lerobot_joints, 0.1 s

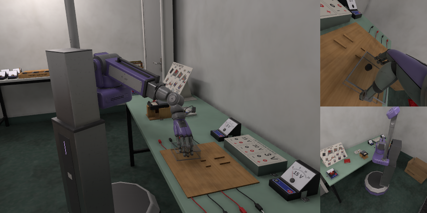R joints 85 74 34 -29 -47 52, 43 -597 57, 0 0 -100, -53 -85 0, 93, tips 15 -13 121, 21 106 118, 4 103 123, -12 105 119, -28 97 101. Torso joints 696. Base. Camera -777 -1274 606, 67 68 -31, 71 -71 -4
{"j1.pos": 85.4, "j2.pos": 74.4, "j3.pos": 34.0, "j4.pos": -29.5, "j5.pos": -47.0, "j6.pos": 51.8, "grip.pos": 100, "thumb_x.pos": 15.1, "thumb_y.pos": -13.4, "thumb_z.pos": 120.9, "index_x.pos": 21.2, "index_y.pos": 105.7, "index_z.pos": 118.2, "middle_x.pos": 3.7, "middle_y.pos": 102.9, "middle_z.pos": 123.0, "ring_x.pos": -12.2, "ring_y.pos": 105.1, "ring_z.pos": 119.0, "little_x.pos": -27.9, "little_y.pos": 96.5, "little_z.pos": 101.1, "t1.pos": 696.2, "forward.pos": 0.0, "left.pos": 0.0, "turn_left.pos": 0.0}

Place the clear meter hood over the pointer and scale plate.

{"j1.pos": 85.4, "j2.pos": 74.6, "j3.pos": 33.6, "j4.pos": -29.4, "j5.pos": -47.2, "j6.pos": 51.6, "grip.pos": 95, "thumb_x.pos": 12.2, "thumb_y.pos": -3.1, "thumb_z.pos": 122.0, "index_x.pos": 21.2, "index_y.pos": 96.8, "index_z.pos": 121.2, "middle_x.pos": 4.0, "middle_y.pos": 96.5, "middle_z.pos": 123.8, "ring_x.pos": -12.6, "ring_y.pos": 102.3, "ring_z.pos": 120.0, "little_x.pos": -27.9, "little_y.pos": 96.6, "little_z.pos": 101.5, "t1.pos": 696.2, "forward.pos": 0.0, "left.pos": 0.0, "turn_left.pos": 0.0}
